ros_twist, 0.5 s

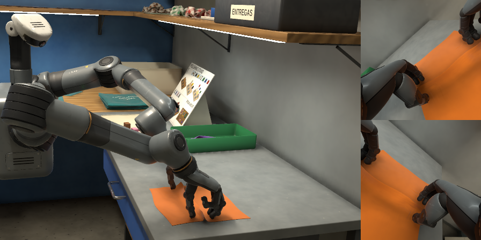R 486 -431 17, -1 0 -100, 100 -9 -1, 35, tips 17 21 124, 26 73 125, 6 72 125, -13 40 67. L 498 -238 19, -1 0 -100, -100 9 1, 35, tips 17 -21 123, 26 -73 125, 6 -72 124, -13 -41 66. Base. Camera 20 -1466 549, 34 91 -24, 94 -34 5

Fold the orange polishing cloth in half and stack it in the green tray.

right_twist: {linear: {x: 0.001, y: 0.001, z: -0.004}, angular: {x: 0.01, y: -0.01, z: 0.00}}
right_gripper: {position: 0.035}
right_thumb: {thumb_x: 0.000, thumb_y: 0.000, thumb_z: 0.000}
right_index: {index_x: 0.000, index_y: 0.000, index_z: 0.000}
right_middle: {middle_x: 0.000, middle_y: 0.002, middle_z: -0.001}
right_ring: {ring_x: 0.000, ring_y: 0.000, ring_z: 0.000}
left_twist: {linear: {x: 0.002, y: 0.001, z: -0.002}, angular: {x: 0.00, y: 0.00, z: 0.00}}
left_gripper: {position: 0.036}
left_thumb: {thumb_x: 0.000, thumb_y: 0.000, thumb_z: 0.000}
left_index: {index_x: 0.000, index_y: 0.000, index_z: 0.000}
left_middle: {middle_x: 0.000, middle_y: 0.000, middle_z: 0.000}
left_ring: {ring_x: 0.000, ring_y: 0.000, ring_z: 0.000}
cmd_vel: {linear: {x: 0.000, y: 0.000}, angular: {z: 0.000}}
